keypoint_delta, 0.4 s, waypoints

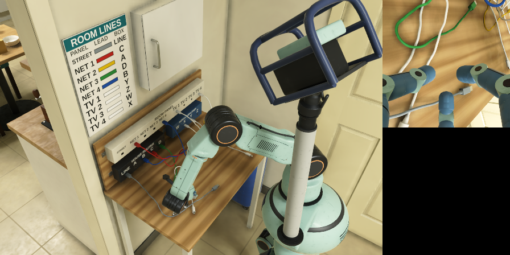R -22 1107 918, 17 60 78, 93 -36 8, 28, tips 0 -22 146, 19 11 146, -19 11 146. Base. Camera 1200, 0 64 76, 100 1 0

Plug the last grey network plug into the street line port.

R578527524558510483564509448t500500500i500500500m500500500 B500500500
